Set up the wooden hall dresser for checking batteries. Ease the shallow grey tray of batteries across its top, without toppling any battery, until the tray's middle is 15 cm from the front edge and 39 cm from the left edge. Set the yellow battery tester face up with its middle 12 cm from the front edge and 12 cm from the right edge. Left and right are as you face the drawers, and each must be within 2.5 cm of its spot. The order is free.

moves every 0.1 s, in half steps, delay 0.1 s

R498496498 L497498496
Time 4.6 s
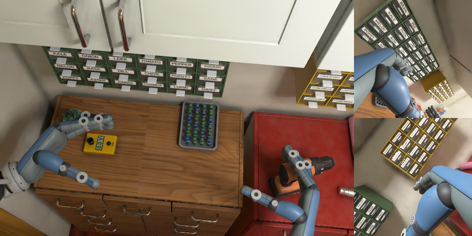C563 R571760344434506575575498567154t526483696i537667699m507668700r478668694e582659253 L449735350599501489489504401154t526517696i537333699m507332700r478331694e368643291

Li499500500m500503500
Li496500500m500531498r500517502
Li493500499m501569477r500566490
Li492500499m503586440r502593454
Li494500499m503562433r504579417
Lm503526452r504537426
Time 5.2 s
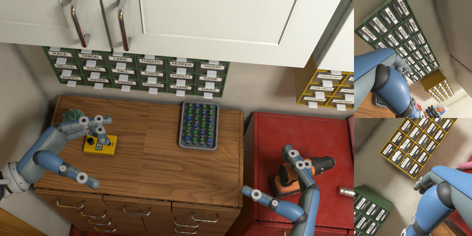C563 R571760344434506574574498567154t526483696i537667699m507668700r478668694e582659253 L449735350599501489489504401132t526517696i532334698m508386687r478378691e368643291

Lm501506481
Lm500502490
Lm500500493
Lm500500495
Ri499500500m500494500r500499500
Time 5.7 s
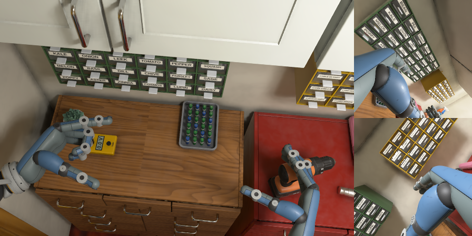C563 R571760344434506574574498567154t526483696i537667699m507668700r478668694e582659253 L449735350599501489489504401110t526518696i527334697m510430623r482436607e368643291

Ri496500500m500463495r500476502
Ri492500499m501420467r500432487
Ri491500499m503418437r503403443
Rm504448433r504426417
Rm502481460r504469430
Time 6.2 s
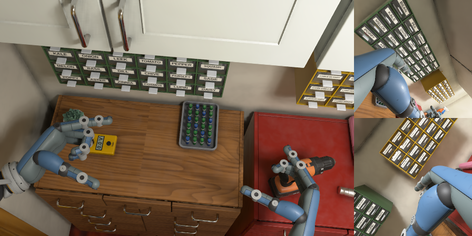C563 R571760344433506574574498567120t526483696i529667698m508589666r478596677e582659253 L449735350599501489489504401110t526518696i527334697m510430620r482436607e368643291

Rr501496467
Rm500497491r500500491
Rr500500498
hold
R496496497 L496498499t500495501i499510502
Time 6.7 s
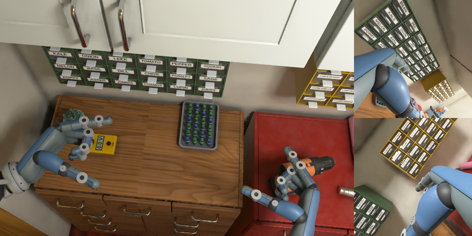C563 R571760344434506574574498567110t527482696i527667697m510570621r482564607e582659253 L449735350599501489489504401110t526518696i527334697m510430620r482436607e368643291

R492498499 L494502501500498500500t500494502i499509503
R480500505498504498500 L492510503498492502500t500492502i500515503m500500497r500499497
R461504513496508497500 L489526508497484504500t500493501i500503501m500500499r500500499
R439508526492514497500 L483542512493476509500t500492502i500506501m500500498r500500498
R412514538485518496500 L478558517489468511500t500485503i500512502m500500495r500500496
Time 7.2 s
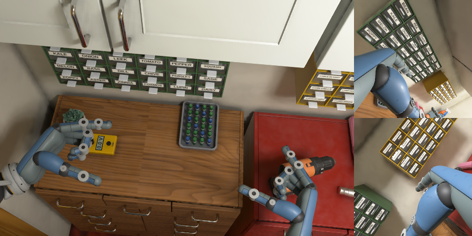C563 R569760345435507576576498565110t526482696i527667697m510570619r482565607e581659254 L449737351600502493493503400094t527509698i527348701m510430618r482435605e369644291

R390518551481522494500e422480565 L475568521488462514500t500502499i500497499m500500501r500500501e546514510
R374522557479524493500e399478578 L475574523486458514500t500499500i500499500m500500501r500500501e556516511
R367526560477526491500e380480586 L477576523486458514500t500496500i500503500m500500497r500499497e564520510
R367528560475526491500e364482586 L477576525486458514500t500504499i500496499m500500502r500500501e566522510
R367530560475526493500e351484582 L479576525486458516500t500501500i500499500m500500501r500500501
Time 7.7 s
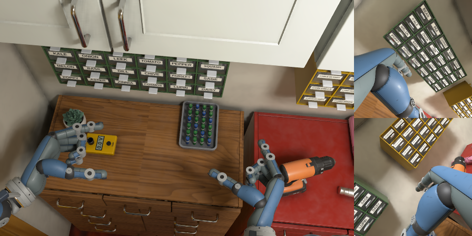C563 R548765356449519584586502552110t526482696i527667697m510570619r482565607e564654267 L444752358598511519519495402086t527502700i526350701m510430617r482435604e376646292

R371534561477526493500e345492577 L479576525486458516500t500507498i500491498m500500504r500501504
R375544565477526493500 L481576523486458516500m500500502r500500502
R388560567477526491500 L481576525486456516500e558530509
R406576567477526491500 L481574525486456516500e535532518
R432596565475526493500 L481574527486456516500e518538526
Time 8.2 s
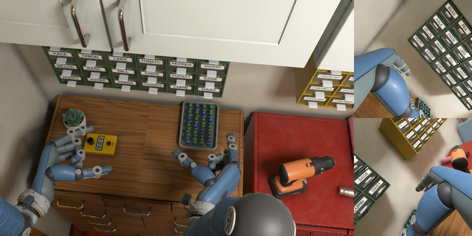C563 R523775371469536588595504532110t527482696i527667697m510570619r482565607e531653283 L439769365586525545549490413094t526507698i526344700m510430620r482436606e390651294

R457610560475526493500 L483576526486458516500e510542533
R485618552477526493500 L483576526486458516500e522546529
R506616544477526493500 L486574528486460514500e517552536
R521606536479524495500 L486574528486460514500e517556536
R526590527483520494500 L484576528486458514500e517562538
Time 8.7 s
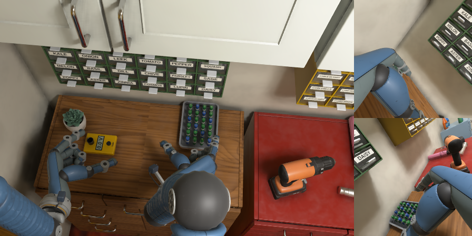C563 R515797383487551585599503514110t527482696i527667697m510570619r482565607e510668296 L434785372566537565572489432094t526507698i526344700m510430620r482435607e394659299

R525570519485516496500 L484576528484458514500e508572543
R520550514489512495500 L484576530486458514500e514576543
R515530508 L484574532486458514500e504586548
R508516503496504499500 L484576532486460514500e499598551
R504506501 L484574530486460514500e504600546
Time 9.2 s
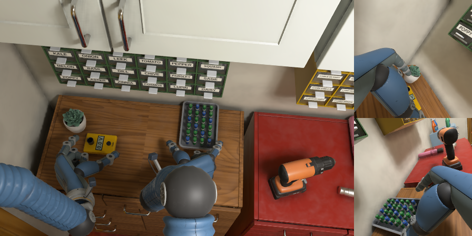C563 R520814388500560580600500500110t527482696i527667697m510570619r482565607e507679302 L430802380539550577591492459094t526507698i526344700m510430620r482435607e398673307

L484570528487464512500
L487558524489470509500
L490546517493478507500
L493528511495486505500
L493514505496492503500
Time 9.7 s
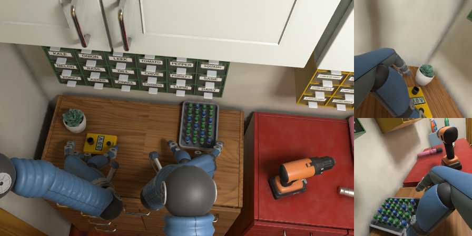C563 R521817389501561579600500499110t527482696i527667697m510570619r482565607e507680303 L426817386512560579599499486094t526507698i526344700m510430620r482435607e401690314

hold
hold
L498498498
hold
hold
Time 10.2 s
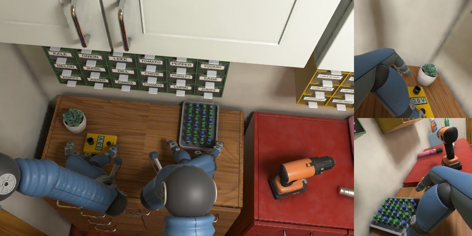C563 R521816389501561579600500499110t527482696i527667697m510570619r482565607e507680303 L425820388507562578600500491094t526507698i526344700m510430620r482435607e401693315

hold
R497496496
R497494496 L496496497
R495492495 L496494497
hold
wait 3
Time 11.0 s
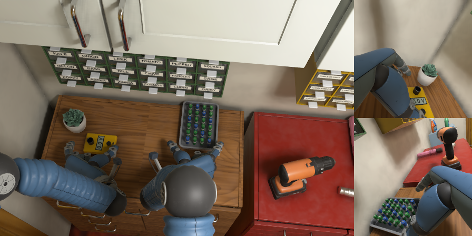C563 R521816388501561579600500499110t527482696i527667697m510570619r482565607e507680303 L424820388507562578600500491094t526507698i526344700m510430620r482435607e401692314

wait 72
R498498498500502498500 L500494498
R500500502498504498500 L502492502
R504512512496510501500 L513496510498500500500
R511526525496516501500 L521506519496502501500
R513540535494514501500 L520526526494502501500
R509546539494508501500 L512542527494500501500
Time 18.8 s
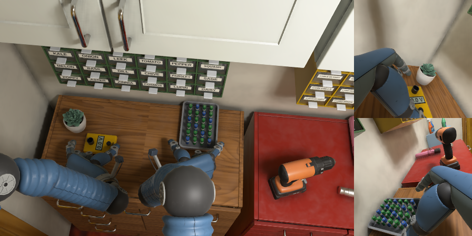C563 R522818390505562578600500494110t527482696i527667697m510570619r482565607e506682304 L426820389507563577600500491094t526507698i526344700m510430620r482435607e401693314

R505538536494502501500 L503544522
R502530528 L500536516496500499500
R500518516 L499524508498502498500
R499508506
L498504498
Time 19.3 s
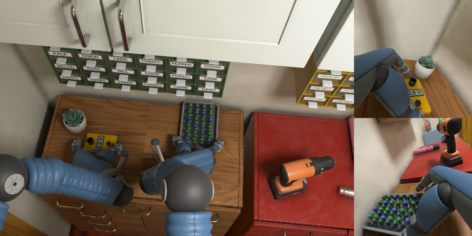C563 R524827397507565576600500490110t527482696i527667697m510570619r482565607e507691307 L428828394507566575600500491094t526507698i526344700m510430620r482435607e402700316

R498500498
L498500498
hold
hold
hold
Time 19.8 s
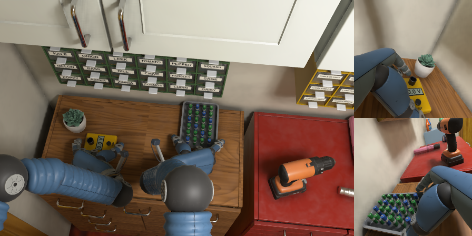C563 R524827398507565576600500491110t527482696i527667697m510570619r482565607e507692307 L428829394507566575600500490094t526507698i526344700m510430620r482435607e402701316

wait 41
Rt500506502i500488502 Lt500493500i500507500
Rt500511502 Lt500488500i500513500
Rt500511501i500490501 Lt500488500i500512500
Rt500506500i500499500 Lt500499500i500501500
Rt500499500i500497501 Lt500496501i500503501m500500497r500500498
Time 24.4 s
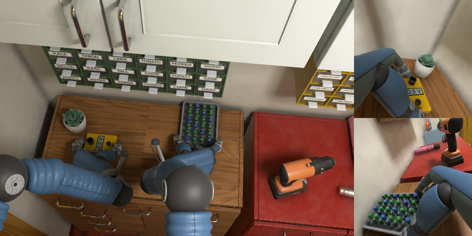C563 R524827398507565576600500491095t527492698i527656699m510570619r482565607e507692307 L428829394507566575600500490079t527497698i527355700m510430620r482435607e402701316

Rt500505502i500490502m500500498r500500497 Lt500490501i500510501m500501495r500500495
Rt500511503i500484503m501499495r500500495 Lt500485501i501515501m500501495
R498496498t500515502i501482502m501499495r500500495 Lm500500495r500500495
Rm500500495r500500495 Lt500485501i501514501m501500495r500500495
Ri501484502m500500495r500500495 Lm501500495
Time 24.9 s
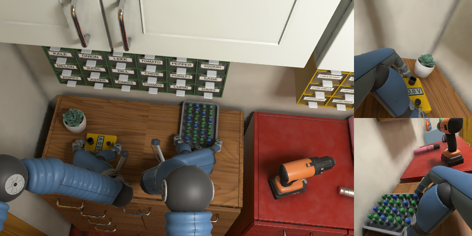C563 R524827398507565576600500491093t527493699i526653700m511569615r482565602e507691307 L428829394507566575600500490077t527496698i526356700m511431614r482435601e402701316

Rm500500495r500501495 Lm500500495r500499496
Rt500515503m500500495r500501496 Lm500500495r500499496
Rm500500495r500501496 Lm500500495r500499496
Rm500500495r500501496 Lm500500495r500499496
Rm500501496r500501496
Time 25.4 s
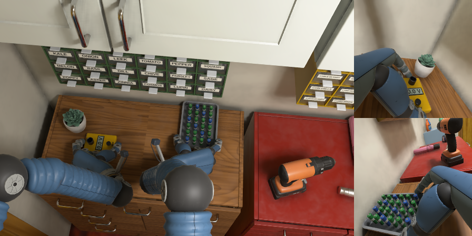C563 R524827398507565576600500491093t527493699i527653700m511569607r482566595e507692307 L428829394507566575600500490077t526496699i526355700m511431606r482434594e402701316

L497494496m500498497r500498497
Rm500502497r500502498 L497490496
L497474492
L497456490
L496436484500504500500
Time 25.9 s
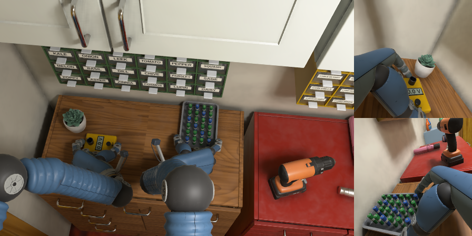C563 R524827398507565576600500491093t527493699i527653700m511571602r482568591e507691307 L428829394507566575600500490078t526496699i526355700m511429601r482432590e402700316

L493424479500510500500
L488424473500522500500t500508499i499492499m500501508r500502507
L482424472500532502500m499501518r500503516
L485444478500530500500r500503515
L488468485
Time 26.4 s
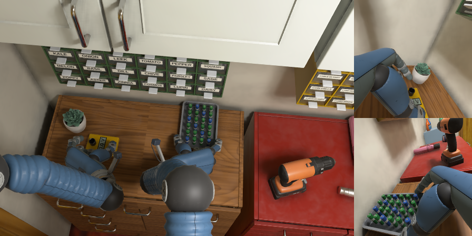C563 R524827398507565576600500491094t527493699i527653700m511571601r482568591e507691307 L428814390515566574598500479068t526489699i526361700m511430610r482434598e396685313

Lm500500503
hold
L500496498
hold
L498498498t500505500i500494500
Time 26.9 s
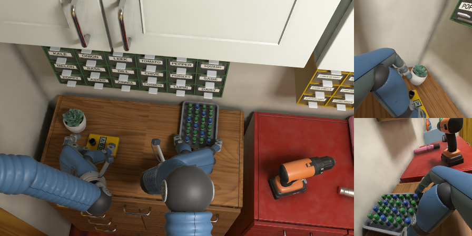C563 R524827398507565576600500491094t527493699i527653700m511571601r482568591e507691307 L427810388521566572596500472072t526493698i526359700m510430620r482436607e393679312

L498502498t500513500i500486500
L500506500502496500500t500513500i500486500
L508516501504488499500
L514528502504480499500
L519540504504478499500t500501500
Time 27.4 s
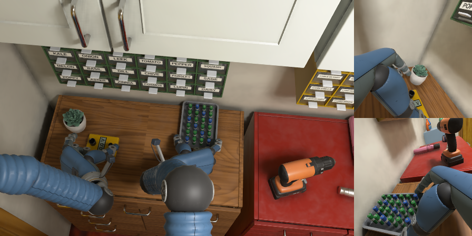C563 R524827398507565576600500491094t527493699i527653700m511571601r482568591e507691307 L427811389520566573596500473092t526505698i526344700m510430620r482436607e394681312

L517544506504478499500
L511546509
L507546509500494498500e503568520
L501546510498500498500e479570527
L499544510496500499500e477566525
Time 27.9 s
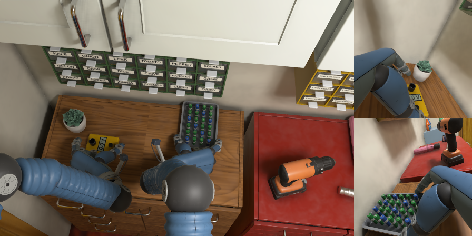C563 R524827398507565576600500491094t527493699i527653700m511571601r482568591e507691307 L430821391509564576599501487095t526507698i526343700m510430620r482436607e402694315

L497538510e486556518
L499532508
L499520504498502500500
L498510502
L498504500
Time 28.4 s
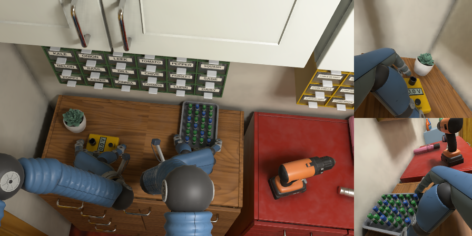C563 R524827398507565576600500491094t527493699i527653700m511571601r482568591e507691307 L431829393509566575599500488095t526507698i526343700m510430620r482436607e399703318

hold
hold
hold
Lt500497500i500503500
Lt500489500i500511500
hold
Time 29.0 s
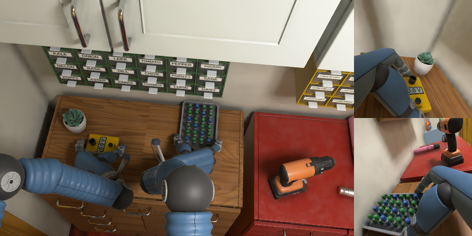C563 R524827398507565576600500491094t527493699i527653700m511571601r482568591e507691307 L431830393510566574599500487091t526505698i526346700m510430620r482436607e399704318

Lt500490499i500509499
Lt500501500i500499500m500500499
Lt500496501i500504501m500500496r500499497
Lt501490502i501510502m500501495r500500495
Lt500484501i501516501m500501495
Lm501500495r500500495
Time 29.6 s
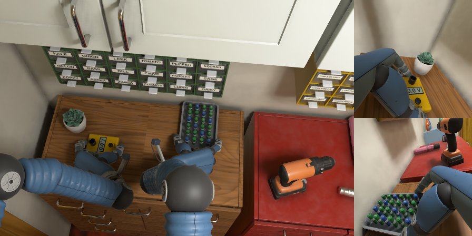C563 R524827398507565576600500491094t527493699i527653700m511571601r482568591e507691307 L431830393510566574599500487079t526497699i526354700m510430617r482435605e399704318

Lt500486500m501500495r500500495
Lm500500495
Lm500500495r500499496
Lm500500495r500499496
Lm500500495r500499496
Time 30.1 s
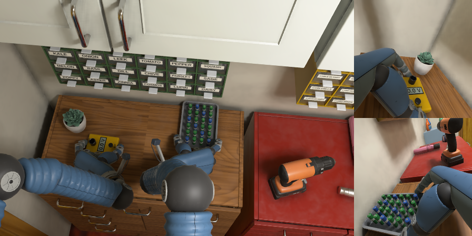C563 R524827398507565576600500491094t527493699i527653700m511571601r482568591e507691307 L431830393510566574599500487077t526496698i526355700m511431608r482435597e399704318

Lm500499496r500499496
L497494496
L497490496m500498498r500498498
L497476492
L494456489m500499498r499498499
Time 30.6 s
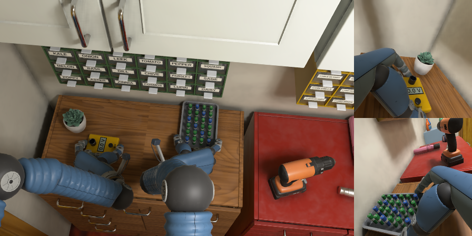C563 R524827398507565576600500491094t527493699i527653700m511571601r482568591e507691307 L431830393510566574599500487078t526496698i526355700m511429603r482433591e399704318

L484436474500504500500
L466420456500508500500
L445420437500516500500
L430424425500520500500
L425436421500522500500
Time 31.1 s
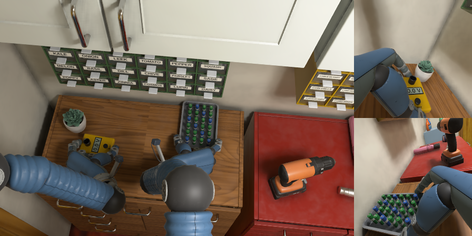C563 R524827398507565576600500491094t527493699i527653700m511571601r482568591e507691307 L427818387513566574598500482078t525496698i526355700m511428601r481431590e393690316

L428446425500520500500
L439456435500516500500t502486501
L451464450500512500500
L465474464500508500500
L477482477500504502500
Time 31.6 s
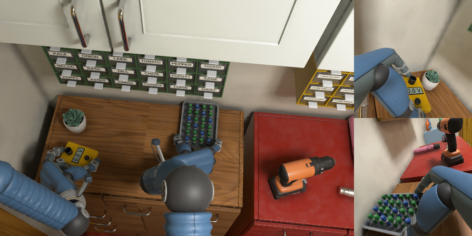C563 R524827398507565576600500491094t527493699i527653700m511571601r482568591e507692307 L414807372525566571595499468078t526496698i526355700m511428601r481431590e380674312

L486492488500502502500
Rt499514502m500501500r499501499
L497496496
hold
hold
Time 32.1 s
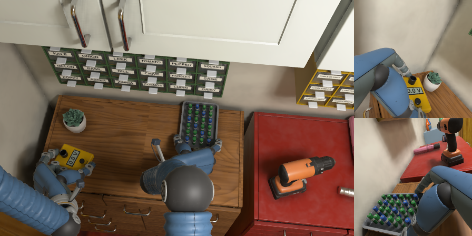C563 R524827398507565576600500491094t527493699i527653700m511572601r481569590e507692307 L411806370526566571594500465078t526496698i526356700m511428601r481431590e378672311

hold
R496496497
R493496493500498500500
R484496488500496500500
R475496479500494500500
R462496471500492500500
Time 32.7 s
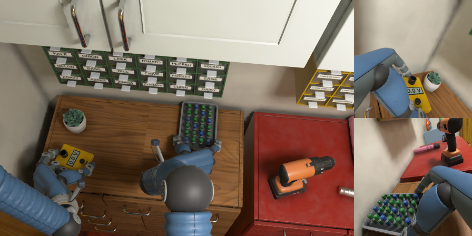C563 R523827397507565576600500491094t527493699i527653700m511572601r481569590e507691307 L411806370526566571594500465078t526496698i526356700m511428601r481431590e378672311

R451496464500490500500
R442496459500488500500
R436496456500488500500
R433496454500486500500
R433496454500486500500 Lt503485501
